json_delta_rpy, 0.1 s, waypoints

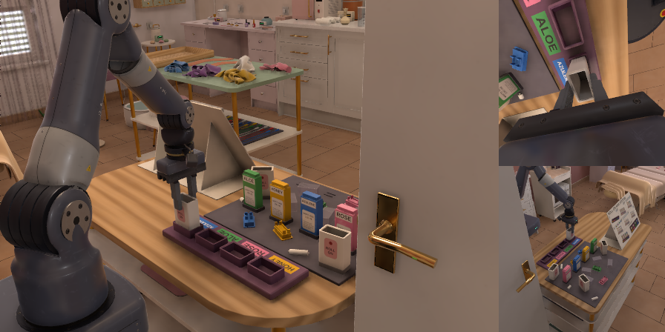R 460 137 102, 0 0 -100, -100 9 0, 33. Base. Camera -258 -742 647, 68 63 -38, 66 -75 -5

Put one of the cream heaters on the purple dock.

{"arm": {"position": {"x": 0.3, "y": -0.3, "z": -4.1}, "rotation": {"roll": 0.2, "pitch": -0.3, "yaw": -0.2}, "grip": 0.00}, "base": {"forward": 0.6, "left": 0.3, "turn_left": 0.0}}
